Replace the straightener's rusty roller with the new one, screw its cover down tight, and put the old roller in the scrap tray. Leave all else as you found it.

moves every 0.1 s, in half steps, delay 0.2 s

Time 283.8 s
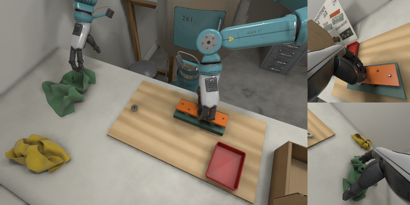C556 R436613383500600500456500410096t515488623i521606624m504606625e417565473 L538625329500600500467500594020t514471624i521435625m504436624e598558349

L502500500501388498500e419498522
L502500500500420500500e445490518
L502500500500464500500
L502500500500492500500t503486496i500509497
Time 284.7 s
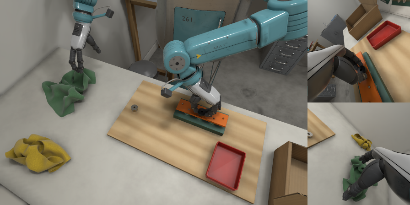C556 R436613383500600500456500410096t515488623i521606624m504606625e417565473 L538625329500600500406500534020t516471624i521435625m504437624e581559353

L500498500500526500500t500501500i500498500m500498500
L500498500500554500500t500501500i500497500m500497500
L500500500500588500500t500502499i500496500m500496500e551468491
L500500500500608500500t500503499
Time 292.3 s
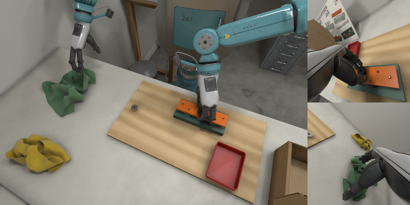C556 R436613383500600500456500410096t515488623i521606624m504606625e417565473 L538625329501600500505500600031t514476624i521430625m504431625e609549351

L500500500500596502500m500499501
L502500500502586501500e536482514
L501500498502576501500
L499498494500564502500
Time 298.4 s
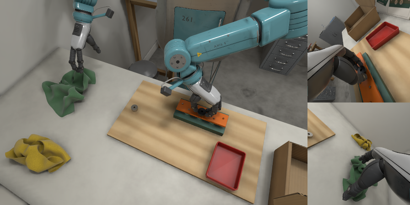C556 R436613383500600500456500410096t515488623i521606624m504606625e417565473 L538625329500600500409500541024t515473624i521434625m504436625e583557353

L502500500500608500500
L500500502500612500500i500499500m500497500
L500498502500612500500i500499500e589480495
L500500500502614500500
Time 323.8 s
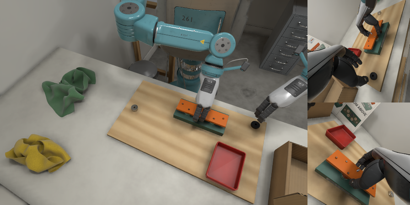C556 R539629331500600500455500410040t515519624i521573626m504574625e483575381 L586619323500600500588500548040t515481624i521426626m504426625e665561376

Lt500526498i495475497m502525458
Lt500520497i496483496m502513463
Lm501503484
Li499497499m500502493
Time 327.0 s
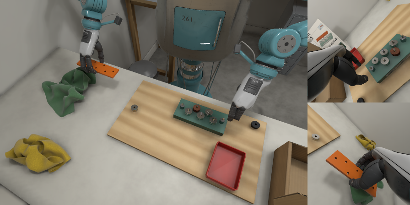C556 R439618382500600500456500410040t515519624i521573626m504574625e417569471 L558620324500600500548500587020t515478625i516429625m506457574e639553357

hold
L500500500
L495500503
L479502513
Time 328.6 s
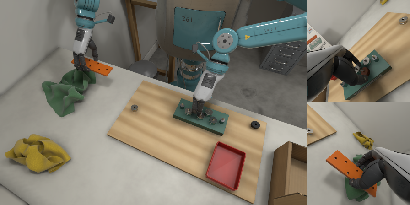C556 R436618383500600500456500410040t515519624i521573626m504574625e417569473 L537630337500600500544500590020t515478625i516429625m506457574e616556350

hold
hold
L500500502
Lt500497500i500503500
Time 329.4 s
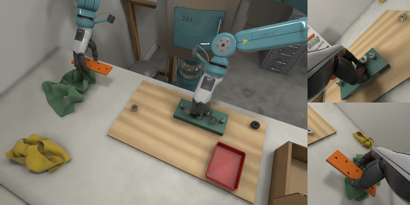C556 R436618383500600500455500410040t515519624i521573625m505574626e417569473 L537632337500600500544500590012t515472625i516434626m506457574e616558350

hold
L500498500m500500497
L500486500i501508498m500500497
L500470498m500500497
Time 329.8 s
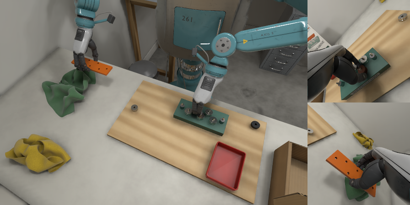C556 R436618383500600500456500410040t515519624i521573625m505574626e417569473 L537632337500600500544500590010t515471624i516435625m506456571e616558350

L500458500m500500497
L503454495t501491498i501509498m500500497
L510456473t500490498i501510498m500500497
L516462447t500489497i501512497m500500497e521478509
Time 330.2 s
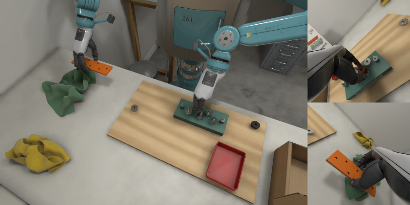C556 R436618383500600500456500410040t515519624i521573625m505574626e417569473 L537624337500600500544500590010t515471624i516435625m506456568e618553351

L525480424t501488497m500500497e529492507
L529494406i502513496e524502504
L533502399m500499498
L532500397
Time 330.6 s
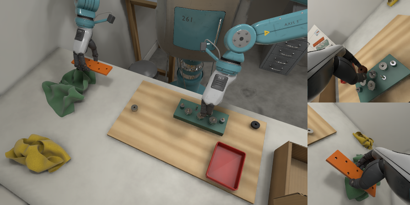C556 R436618383500600500455500410040t515519624i521573625m505574626e417569473 L541619322500600501544499590010t515471624i515435625m506456564e623551352

L533502399
L531504400
L530512406
L525520418e482520492
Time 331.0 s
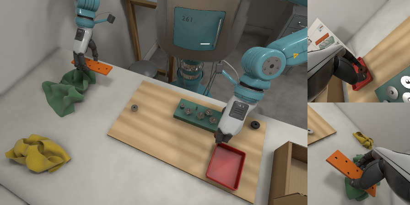C556 R436618383500600500455500410040t515519624i521573625m505574626e417569473 L548620300500600501544499590010t515471624i515436625m506455563e625555351

L516536449
L506546482
L501534498
L500512500
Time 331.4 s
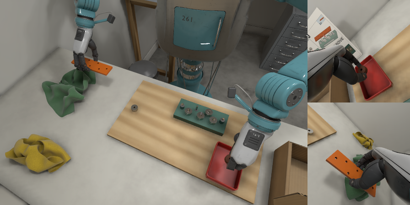C556 R436618383500600500455500410040t515519624i521573625m505574626e417569473 L552627288500600501545499590010t515471624i515436625m506455563e622560350

hold
hold
hold
L498514499
L497530495
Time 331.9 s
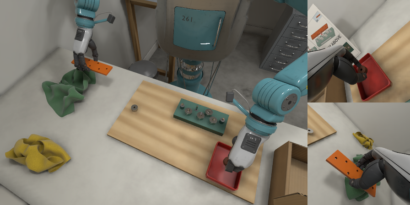C556 R436618383500600500456500410040t515519624i521573625m505574626e417569473 L552628288500600500544500590010t515471624i515436625m506455563e622561350

L497536495
L500532498
L500524502
L500516500
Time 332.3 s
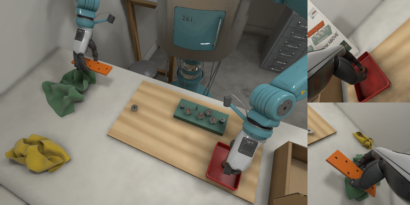C556 R436618383500600500455500410040t515519624i521573625m505574626e417569473 L551634288500600500544500590010t515471624i515436625m506455563e620565349

L500510500
hold
hold
hold
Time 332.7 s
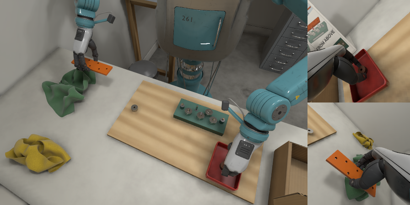C556 R436618383500600500455500410040t515519624i521573625m505574626e417569473 L552637288500600500544500590010t515471624i515436625m506455563e620567349

hold
Lt500490498i501509498
Lt500497499i500503499
Lt500501500i500499500
Li500499500
Lt500502500i500498500
Lt500502500i500498500
Lt500505500i500495500m500500502
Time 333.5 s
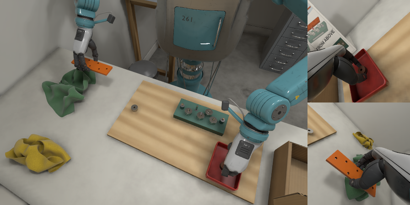C556 R436618383500600500455500410040t515519624i521573625m505574626e417569473 L552637288500600500544500590014t515473624i515433625m506455563e620566349

Lt500505500m500501506
Li500496500
Lm500500506
Lm500500506
hold
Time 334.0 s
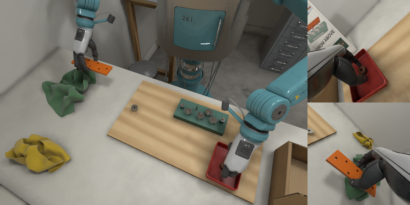C556 R436618383500600500455500410040t515519624i521573625m505574626e417569473 L552637288500600500544500590020t515478624i515428625m506456568e620566349

L500496500
L500478500
L500454500m500500501e505470503
L500432500
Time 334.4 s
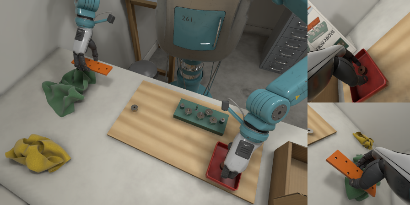C556 R436618383500600500455500410040t515519624i521573625m505574626e417569473 L552637288500600500544500590021t515478624i515428625m506456573e620566349

L493424506
L465442527
L438466548
L418486561e454480497
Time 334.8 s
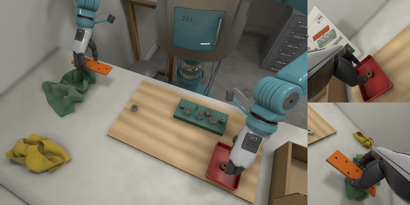C556 R436618383500600500456500410040t515519624i521573625m505574626e417569473 L550623289500600500544500590021t515478624i515428625m507456574e620558350

L413496567e444480497
L412500569
L412500569
Rt502519496i500486496m499493498 L411500567
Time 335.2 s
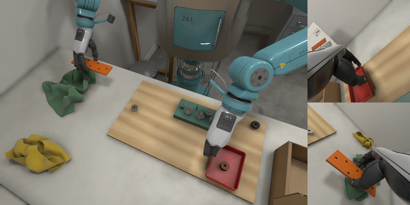C556 R436618383500600500455500410040t515519624i521573625m505574626e417570473 L533620302500600500544500590021t515478624i515428625m507456574e609554350

L414502569e426490508
L414500569
L412498569
L411500567
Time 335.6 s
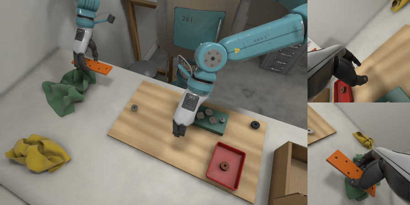C556 R436618383500600500455500410040t515519624i521573625m504574625e417569473 L514620316500600500544500590021t515478624i515428625m507456574e594553351

L413500567
L414500569e420524526
L414502569e422546527
L419512563e427566528
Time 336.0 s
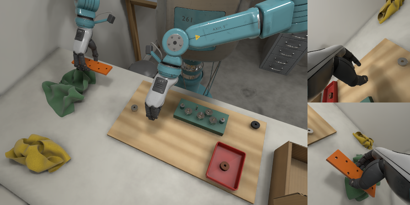C556 R436618383500600500455500410040t515519624i521573625m504574625e417569473 L496620331500600500544500590021t515478624i515428625m507456574e577556356

L430526552e435574530
L458542531e462572522
L486548512e486564510
L500534502e499540502
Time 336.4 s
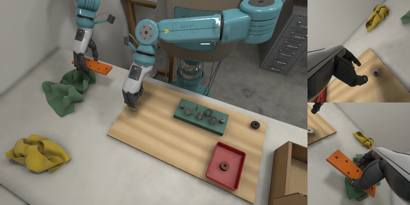C556 R436618383500600500455500410040t515519624i521573625m504574625e417569473 L480624343500600501544499590021t515478624i515428625m507456574e564570362

L500514500
hold
hold
L500520498e499520502
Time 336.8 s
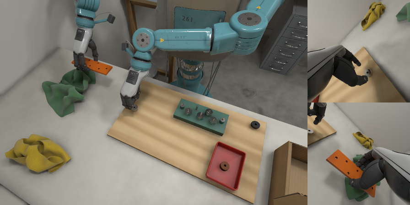C556 R436618383500600500456500410040t515519624i521573625m504574625e417569473 L479629344500600500544500590021t515478624i515428625m507456574e564576362

L499538496e499540506
L500544498
L500534498
L500520500
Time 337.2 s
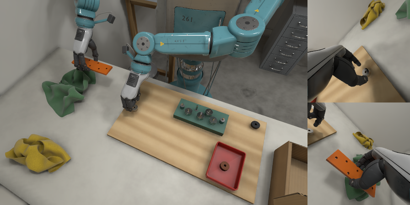C556 R436618383500600500455500410040t515519624i521573625m504574625e417569473 L479634344500600500544500590021t515478624i515428625m507456574e564581363

hold
hold
L500500500
Lt501498500i500502500
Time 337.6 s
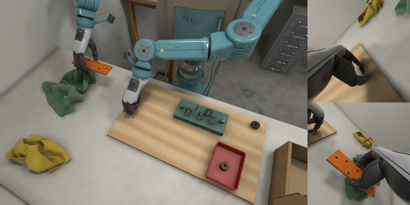C556 R436618383500600500456500410040t515519624i521573625m504574625e417569473 L479638343500600500544500590021t515478624i515428625m507456574e563583363

Lt500492500i500508500
Lt500489500i500512500
Lt500490500i500511500
Lt501499499i501502499
Lt501495498i501506497m500500497
Lt501490497i502510496
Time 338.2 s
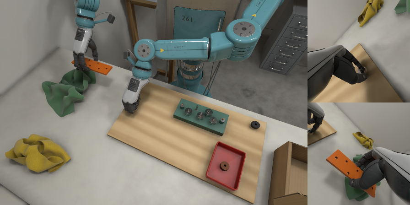C556 R436618383500600500456500410040t515519624i521573625m504574625e417569473 L479638344500600500544500590011t515472625i515435626m507456574e563583363

Lt501489497m500500497
L500496500t501488497i502510497m500500497
L500472500t501488497i501511497m500500497
L500444500m500500497
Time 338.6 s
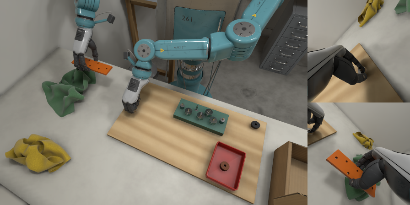C556 R436618383500600500456500410040t515519624i521573625m504574625e417569473 L479638344500600500544500590010t515471624i516436625m507456571e563583363

L502424500m500500497
L512420497
L546440493m500500497e542466469
L580466489e575480455
